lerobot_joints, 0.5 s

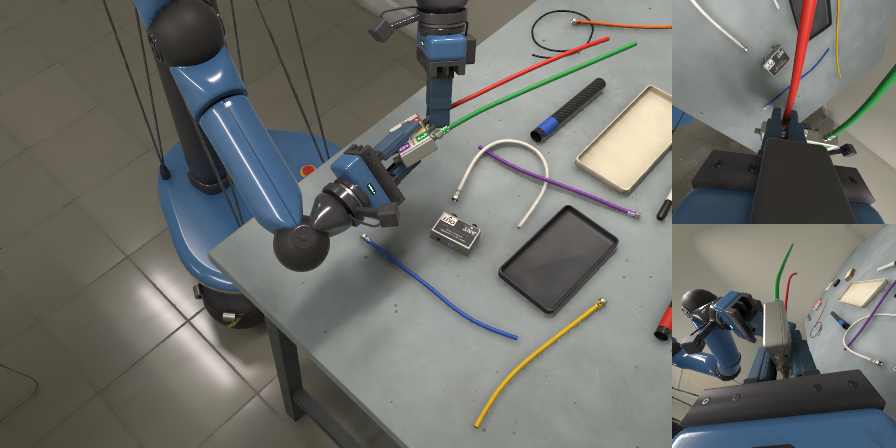R joints 19 29 41 93 -104 120, 572 -161 220, 13 98 14, 66 2 -75, 24. L joints -30 24 89 9 -87 74, 574 -106 219, 31 -35 -88, 61 -64 47, 10. Torso joints 775. Base. Camera 876 -720 932, -35 44 -83, 79 61 -1
{"right_j1.pos": 19.5, "right_j2.pos": 28.6, "right_j3.pos": 40.5, "right_j4.pos": 93.4, "right_j5.pos": -103.8, "right_j6.pos": 119.6, "right_grip.pos": 26, "left_j1.pos": -29.6, "left_j2.pos": 24.4, "left_j3.pos": 89.2, "left_j4.pos": 8.9, "left_j5.pos": -87.1, "left_j6.pos": 74.4, "left_grip.pos": 11, "t1.pos": 775.0, "forward.pos": 0.0, "left.pos": 0.0, "turn_left.pos": 0.0}

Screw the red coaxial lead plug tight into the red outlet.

{"right_j1.pos": 19.5, "right_j2.pos": 28.6, "right_j3.pos": 40.2, "right_j4.pos": 94.2, "right_j5.pos": -103.9, "right_j6.pos": 119.4, "right_grip.pos": 1, "left_j1.pos": -21.9, "left_j2.pos": 8.5, "left_j3.pos": 92.1, "left_j4.pos": 43.9, "left_j5.pos": -47.5, "left_j6.pos": 24.5, "left_grip.pos": 0, "t1.pos": 775.1, "forward.pos": -0.1, "left.pos": 0.2, "turn_left.pos": 0.0}
